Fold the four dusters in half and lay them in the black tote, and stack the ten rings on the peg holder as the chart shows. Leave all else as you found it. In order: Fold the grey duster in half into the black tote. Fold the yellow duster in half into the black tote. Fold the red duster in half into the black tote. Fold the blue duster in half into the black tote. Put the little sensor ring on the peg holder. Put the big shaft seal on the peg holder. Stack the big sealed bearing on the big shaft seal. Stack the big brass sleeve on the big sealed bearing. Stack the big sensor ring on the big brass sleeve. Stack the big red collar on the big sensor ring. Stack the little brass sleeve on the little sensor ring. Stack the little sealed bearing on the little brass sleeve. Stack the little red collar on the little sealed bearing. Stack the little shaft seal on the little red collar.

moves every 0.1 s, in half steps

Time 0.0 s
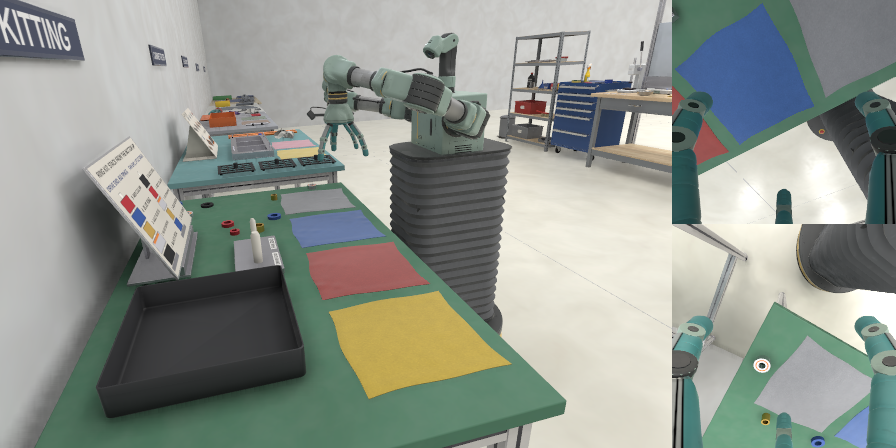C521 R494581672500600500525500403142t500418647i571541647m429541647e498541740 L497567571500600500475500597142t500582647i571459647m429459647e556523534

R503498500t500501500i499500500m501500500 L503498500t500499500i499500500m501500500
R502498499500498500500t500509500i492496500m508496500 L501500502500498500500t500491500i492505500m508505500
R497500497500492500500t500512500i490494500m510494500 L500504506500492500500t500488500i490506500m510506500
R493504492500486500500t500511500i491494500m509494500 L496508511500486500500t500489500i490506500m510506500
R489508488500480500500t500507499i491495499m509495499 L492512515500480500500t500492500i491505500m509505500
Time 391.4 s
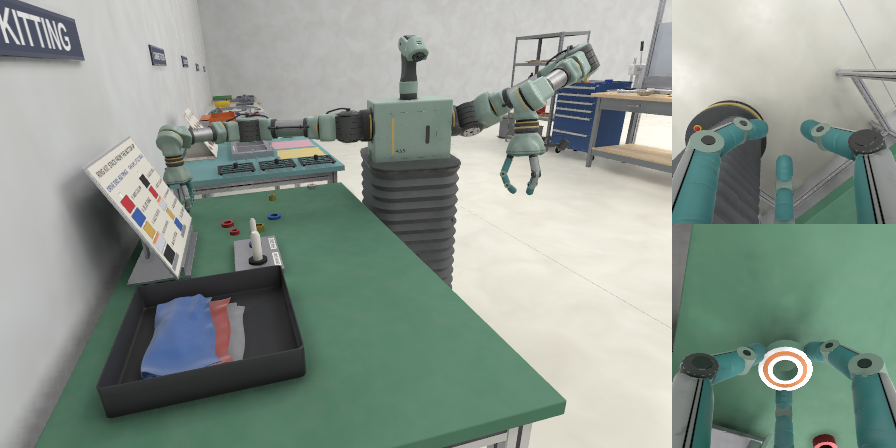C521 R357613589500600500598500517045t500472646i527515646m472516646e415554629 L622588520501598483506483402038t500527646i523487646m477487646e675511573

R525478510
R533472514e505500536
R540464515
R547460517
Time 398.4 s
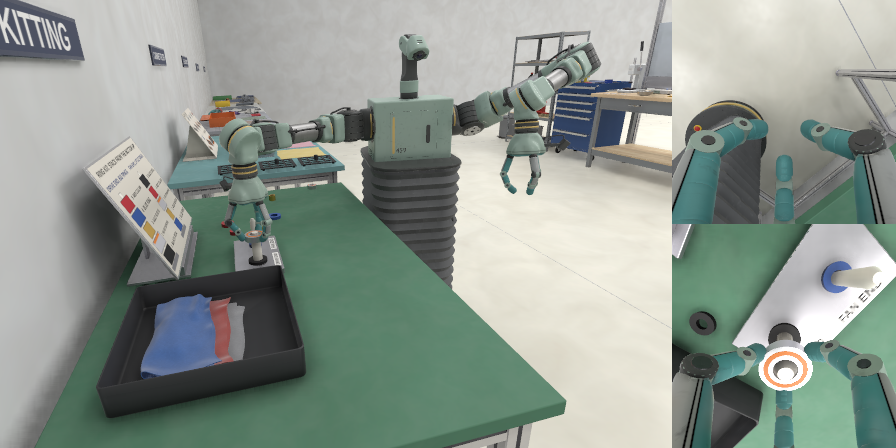C521 R441600487501600500593499538045t500472646i526516647m472516646e439551557 L623588520501599483506483402038t500527646i523487646m477487646e675510573

R503508503
R503508503
R500508503
R500508503
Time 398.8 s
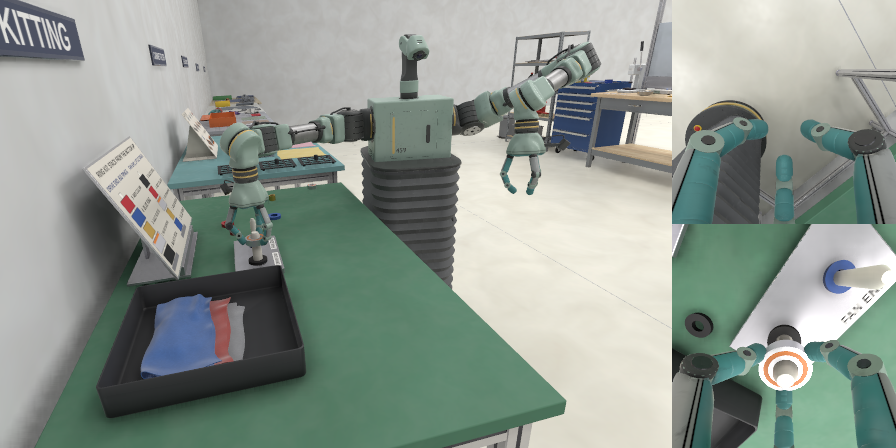C521 R441602487501600500593499538045t500472646i526516647m472516646e439553557 L623588520501598483506483402038t500527646i523487646m477487646e675510573

R500508503
R503508503
R503508503
R503508503i482491493m518492494
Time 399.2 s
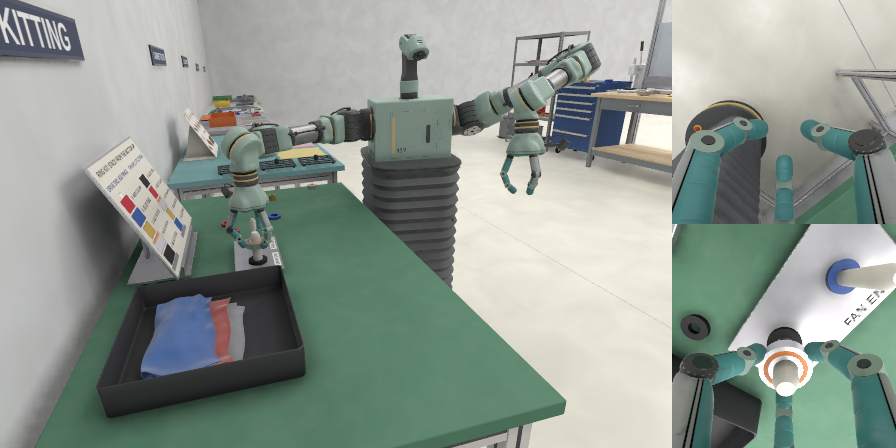C521 R441605487501600500593499538045t500472646i526516647m472516646e438554557 L622588520501598483506483402038t500527646i523487646m477487646e675510573

R501508504
R503508503
R503508503
R503508503
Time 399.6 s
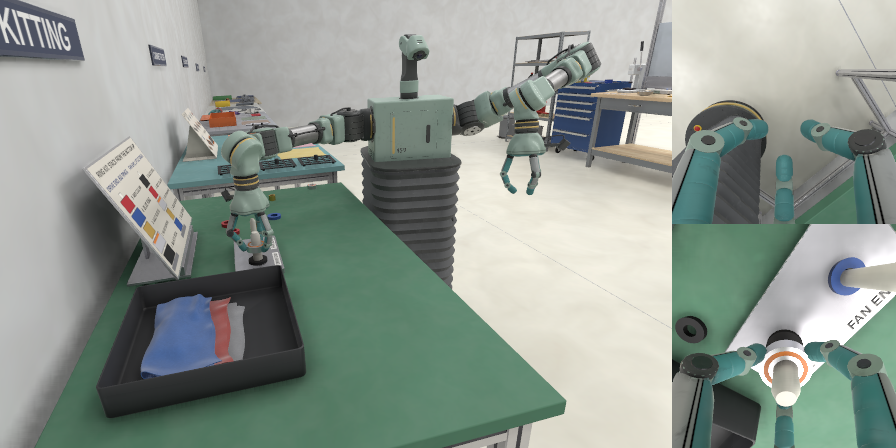C521 R441607487501600500593499538045t500472646i527516647m472517646e438555557 L623588520501598483506483402038t500527646i523487646m477487646e675510573

R503508503
R500508503
R500508503
R503508503
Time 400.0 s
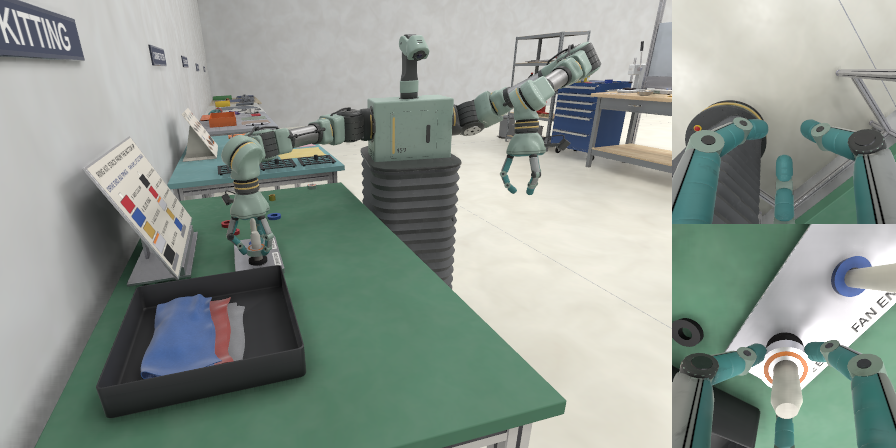C521 R441609487501600500593499538045t500472646i527516647m472517646e438556557 L623588520501599483506483402038t500527646i523487646m477487646e674510573

R503508503
R503508503
R503506503
R503506503
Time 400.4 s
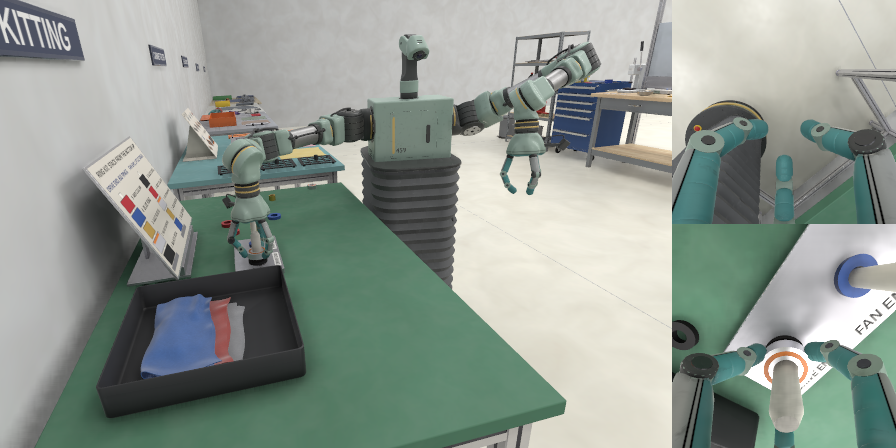C521 R441611487501600500593499538045t500472646i527516647m472517646e438558558 L622588520501598483506483402038t500527646i523487646m477487646e675510573

R503504503
R500504503
R500504503
R501504504
